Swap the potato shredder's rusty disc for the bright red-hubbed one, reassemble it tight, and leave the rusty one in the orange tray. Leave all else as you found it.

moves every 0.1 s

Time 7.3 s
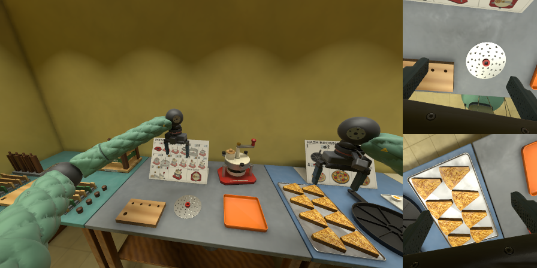C521 R625593349500600500404500528110e687590252 L468599416500600500596500472110e367587355 E516520

R499499499 L500499499
R499497499 L499496499
R500491499e498495505 L499491499e505495503
R500483499e498487504 L499484499e505487503
R499477498e498481504 L500477498e505480503
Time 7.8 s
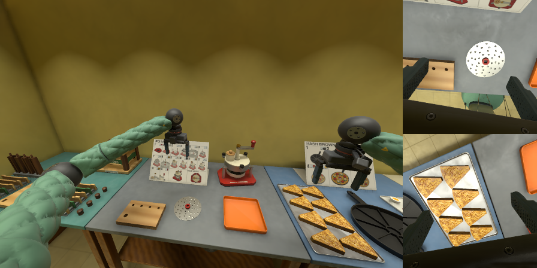C521 R625593349500600500404500528110e687591252 L468598416500600500596500472110e367588355 E516520

R499474498e498479506 L500473498e505478504
R500473499e498481507 L499473499e506480504
R500477499e497483507 L499477499e506483504
R499479499e498483506 L500479499e506483503
R499479499e498483505 L500479499e505482503
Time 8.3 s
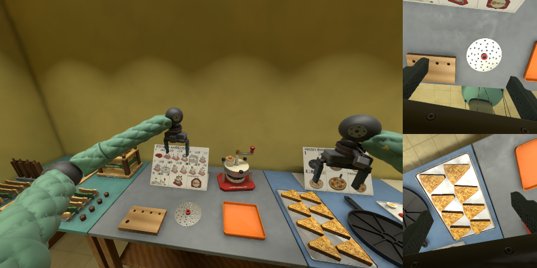C521 R625591348500600500404500528110e687589252 L468597416500600500596500472110e367586355 E516520

R499479499e498482505 L500479499e505482503
R500479499e498482505 L499480499e505482503
R500479499e498483505 L499480499e505483503
R499479499e497483505 L500479499e506483503
R499479499e498482505 L500478499e506482503
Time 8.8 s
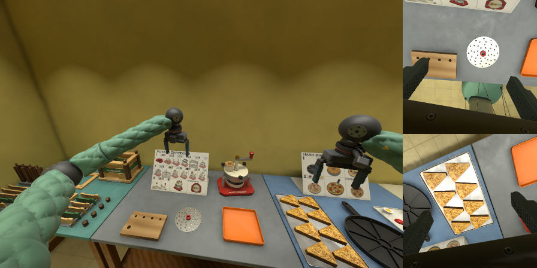C521 R625592348500600500404500528110e687590252 L468597416500600500596500472110e367587355 E516520

R500482499e498483504 L499482498e504483502
R500488498e498489503 L499488498e504488502
hold
hold
hold
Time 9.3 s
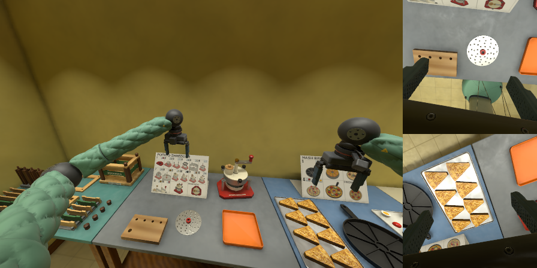C521 R625593348500600500404500528110e687590251 L468599416500600500596500472110e367587355 E516520

hold
R499498499
B501499501
B504496504
B508491510
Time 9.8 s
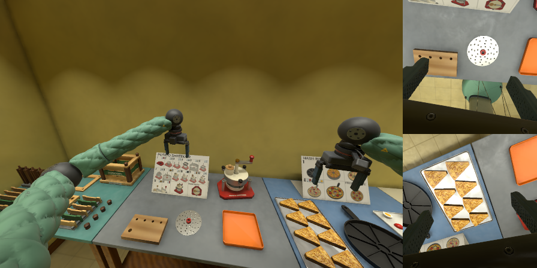C521 R625593349500600500404500528110e687590251 L469598416500600500596500472110e367587355 E516520

B513485516
B518480521
B522475525
B527471530
B529469533
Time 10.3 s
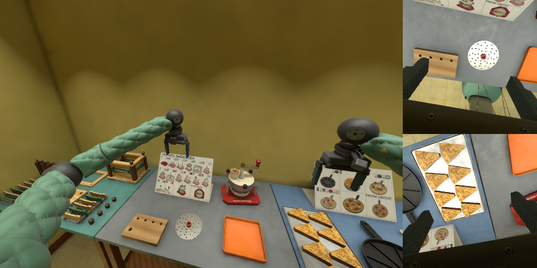C521 R625593349500600500404500528110e685590249 L469599416500600500596500472110e367587356 E516520

B530467535
B532465537
B533465537
B532466536
B530468534
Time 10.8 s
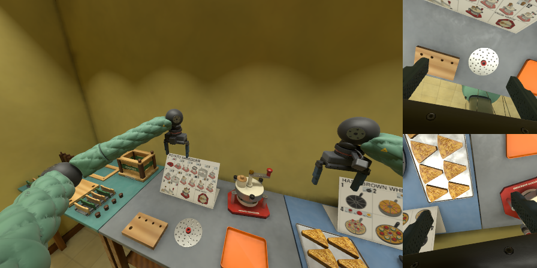C521 R625593349500600500404500528110e686590252 L468599416500600500596500472110e366587355 E516520

B527470531
B523474527
B519478523
B516483518
B510489512
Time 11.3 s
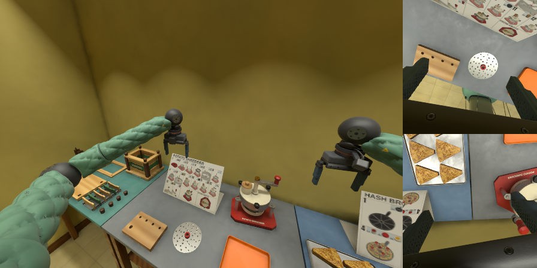C521 R624593348500600500404500528110e685590250 L468598415500600500596500472110e365587354 E516520

B505494506
hold
hold
hold
hold
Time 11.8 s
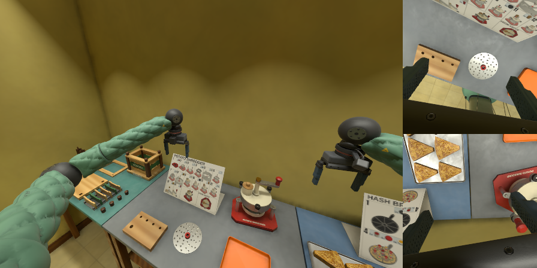C521 R625593348500600500404500528110e687590251 L468598416500600500596500472110e367587355 E516520

hold
E496504
E476522
L499498498 E446549
E417576
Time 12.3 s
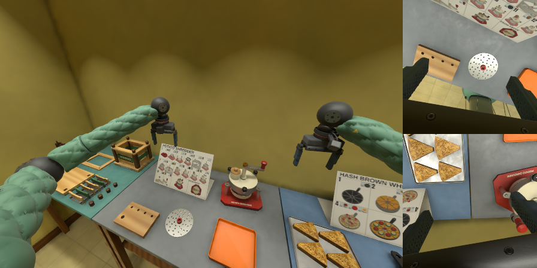C526 R614591358500600500402500520110e684588267 L452597412500600500598500480110e356585342 E511525

E402589
E408583
E434559
hold
hold
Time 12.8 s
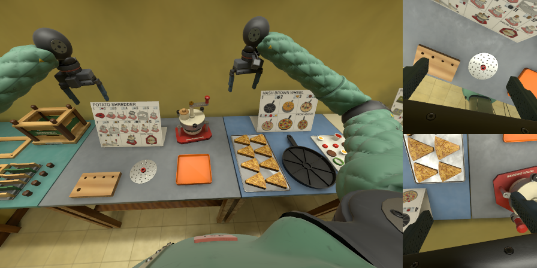C547 R550583395500600500402500478110e651580340 L381588379500600500598500522110e322577275 E487547

hold
hold
hold
hold
R497505505494509499460e491495510 L517500506500502500460e506487515
R492513512486520498460e485487516 L535502513500505500460e508473525
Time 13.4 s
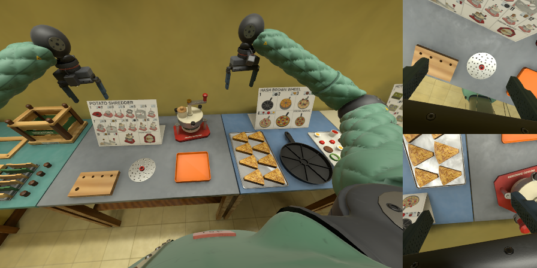C548 R547583397501600497402500481110e649578344 L381588378500600500597500523110e321574274 E486547

R487520520478530499460e483477519 L546503518500507500460e512466533
R483524525473536502460e484470518 L550504520500507500460e516470537
R480524529472541507470e486477515 L552503520501507500460e522482540
R477524530472543511500e486501511 L552503518501508499472e526496541
R475524531474542516500e488523506 L551503517500508499500
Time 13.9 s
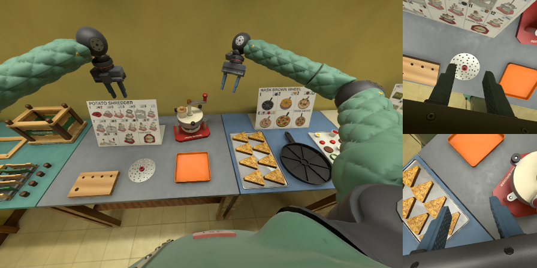C548 R536598412471584454415500553054e643568350 L409591389500600500600500508038e329561291 E486547

R474524534476543520500 L552502518500507500500
R474523536480543523500 L552503519501507500500
R476521536484540524500 L550503519501507500500
R480516532489533522500 L550504519500508500500
R486511524494525517500 L549503519500507499500
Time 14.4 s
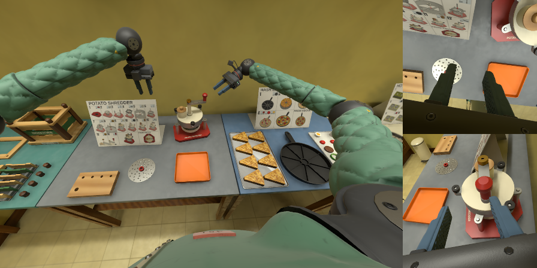C548 R523609431417548471468501595054e644585344 L437593400499600499600501494038e345562311 E486547

R491505513498515510500 L550504519501507499500
R496500503500506504500 L549504518501507500500
L549503518501508500500
L550503519500508500500
L549503519500507500500
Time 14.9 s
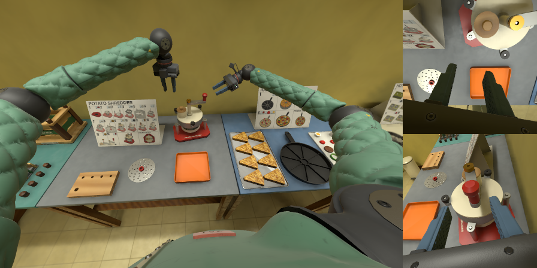C548 R522610433412542479477500597054e646589342 L461596409499600499598500482038e366563328 E486547

L550504519501507499500
L545503517501507499500
R499498498 L537502513501505500500
L521500507501503500500
hold
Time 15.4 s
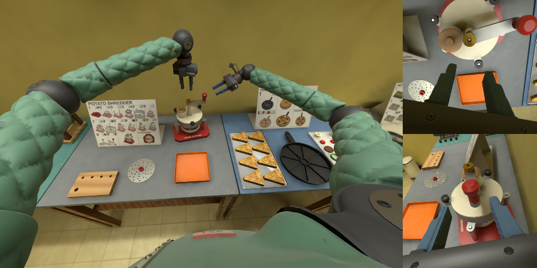C548 R521610433412542479477500597054e645589341 L482598418499600500596501472038e384562338 E486547

hold
hold
hold
hold
R500498499 L501498499
